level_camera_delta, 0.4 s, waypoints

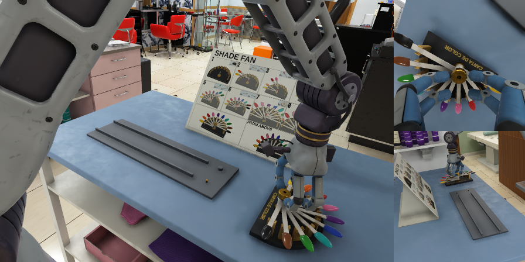R 233 384 426, 0 100 0, -1 0 100, 31, tips 18 -24 131, 18 23 131, -18 23 131, -18 -23 130. Base. Camera 437, 3 48 88, 100 -6 0

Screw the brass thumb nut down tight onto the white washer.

R492500514500388500499t500500500i500500500m500500500r500501500
